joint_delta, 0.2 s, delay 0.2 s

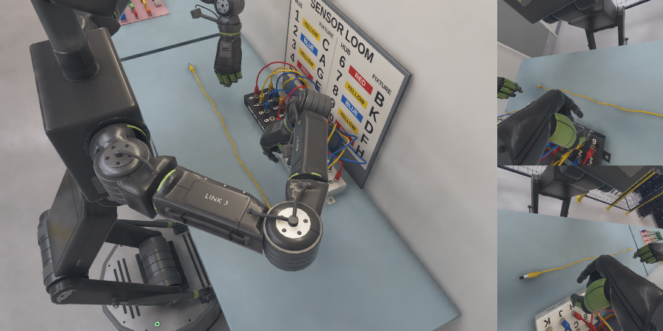R joints 93 54 -91 111 -68 79 103, 398 -181 144, 26 -11 -96, -61 75 -25, 12, tips 14 28 125, 15 66 125, 6 43 74, -10 40 66, -22 39 59. L joints 114 46 -117 110 121 -66 -82, 401 167 144, 28 15 -95, 63 71 31, 12, tips 15 -28 124, 15 -66 125, 6 -44 74, -10 -40 66, -21 -39 60. Torso joints 435. Base. Camera 68 -683 896, 26 55 -79, 91 -42 0

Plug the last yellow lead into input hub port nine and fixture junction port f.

R516430472442544633462499t500500500i500500500m500500500r500500500l500500500 L513553460442514301346499t500500500i500500500m500500500r500500499l500500499 B500500500
